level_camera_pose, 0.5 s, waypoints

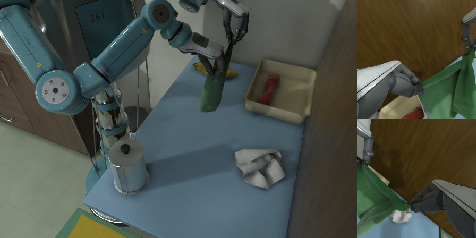R 95 440 637, 22 96 15, 93 -17 -31, 0, tips 13 46 124, 22 50 126, 4 48 126. L 178 439 820, 1 95 -31, -86 17 49, 0, tips 16 -40 125, 22 -51 126, 6 -47 124. Base. Camera 1582, 0 70 72, 100 0 0
R524610409522596515593483469000t500500500i500500500m500500500 L545610455501595469414517549000t500500500i500500500m500500500 B500500500

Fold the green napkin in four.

R524610409522596515594483469000t505526488i496479490m501490494 L544610455501595469414517549000t502471486i497521490m499508496
